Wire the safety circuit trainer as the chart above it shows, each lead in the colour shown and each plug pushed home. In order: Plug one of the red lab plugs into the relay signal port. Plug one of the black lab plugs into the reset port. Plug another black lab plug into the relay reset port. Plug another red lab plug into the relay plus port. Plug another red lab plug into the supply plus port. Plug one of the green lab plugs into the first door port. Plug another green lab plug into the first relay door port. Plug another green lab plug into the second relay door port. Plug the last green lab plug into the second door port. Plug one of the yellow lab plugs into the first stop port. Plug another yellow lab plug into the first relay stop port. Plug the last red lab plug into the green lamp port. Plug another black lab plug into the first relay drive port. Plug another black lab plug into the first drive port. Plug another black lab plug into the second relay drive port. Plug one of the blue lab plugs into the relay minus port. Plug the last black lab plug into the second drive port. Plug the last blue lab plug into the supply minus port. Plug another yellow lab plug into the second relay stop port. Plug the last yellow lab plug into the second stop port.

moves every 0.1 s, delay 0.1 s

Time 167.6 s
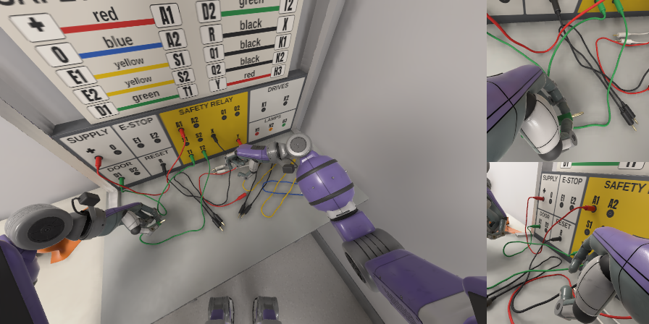C552 R493613322449584479419463546012t517528607i517566608m506543574r490540566e568598259 L444620280570566475519448416000t516464606i519443609m506455562r490456555e392573199 E500552

L515503489517529503500
L514504490517528503500
L513505491517528502500
L513505491518527500500
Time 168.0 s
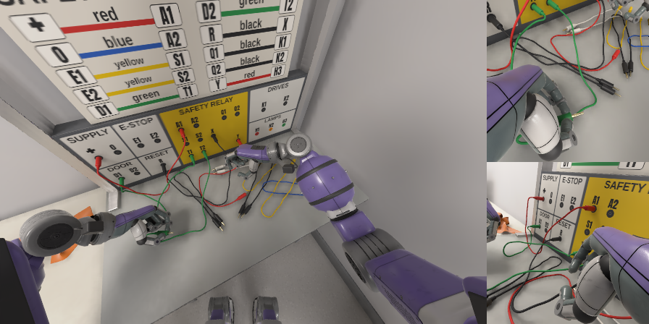C552 R493613322449584479419463546012t517528607i517566608m506543574r490540566e569598259 L449622275556576466486468406000t516464606i519443609m506455562r490456555e391572199 E500552

L513506491519527499500t502489494m500500501r500501501
L513508490518525498500t502487493i502513492
L513513490514519498500t503485491i503515490
L513517490510513498500t503483490i503517489
